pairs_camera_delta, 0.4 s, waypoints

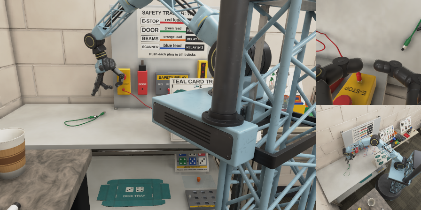R -248 -100 1302, 31 89 34, -95 28 15, 18, tips 0 -22 158, 30 120 161, 0 19 160, -30 123 159. Camera 474, 1 -95 -30

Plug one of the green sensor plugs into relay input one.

position x=-75 y=+70 z=+36 rotation rx=+3.0 ry=+6.1 rz=+25.9 grip=+5 thumb thumb_x=+0 thumb_y=-2 thumb_z=+0 index index_x=+0 index_y=+2 index_z=-2 middle middle_x=+0 middle_y=+3 middle_z=+0 ring ring_x=+0 ring_y=+3 ring_z=-2
